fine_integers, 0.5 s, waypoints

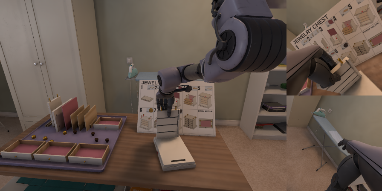R 447 -299 1189, 10 -6 -99, 99 7 10, 96, tips 15 -37 107, 29 132 104, 5 133 105, -19 133 102, -45 125 81. L 187 258 986, 0 -2 -100, -97 23 0, 6, tips 15 -34 124, 21 -56 125, 5 -54 124, -11 -51 121, -29 -51 110. Base. Camera -465 500 1329, 92 -17 -35, -19 -98 -2
44735,-29890,118862,20613,22156,380,9600,1521,-3682,10720,2907,13248,10428,500,13337,10542,-1898,13327,10191,-4503,12529,8135,18731,25825,98566,19432,-24474,272,584,1545,-3377,12416,2117,-5551,12523,500,-5370,12429,-1110,-5086,12121,-2890,-5107,10969,0,0,0

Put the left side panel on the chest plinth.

44714,-29932,118969,20579,22191,302,9600,1489,-3782,10625,2931,13261,10304,500,13314,10454,-1926,13337,10178,-4560,12617,8118,18679,25832,98965,19456,-24455,222,0,1916,-6678,10915,2017,-3751,11726,500,-4687,12080,-1108,-4663,11941,-2874,-5107,10969,12,41,0
